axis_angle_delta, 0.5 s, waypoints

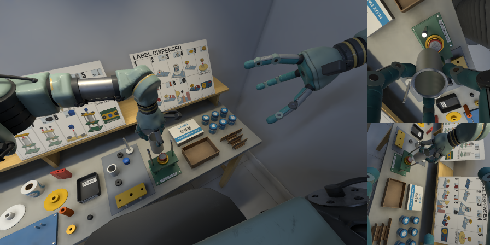R 337 -330 1272, 38 71 -60, 90 -15 40, 142, tips 0 -82 147, 71 41 147, -71 41 147. L 459 -42 1044, 0 1 -100, -98 -19 0, 44, tips 0 31 146, 25 -14 145, -26 -15 146. Base. Camera 100 -30 1499, 64 -23 -73, -34 -94 0

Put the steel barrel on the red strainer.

right position: 0.1 0.0 0.0; rotation: -0.96 -0.29 -0.02 0.1
left position: -1.9 -1.1 -4.1; rotation: -0.12 0.09 -0.99 2.1; gripper: 2.9; thumb: 0.0 -1.6 -0.6; index: -1.9 1.1 -0.9; middle: 1.9 1.2 -0.9
base: 0.0 0.0 0.0
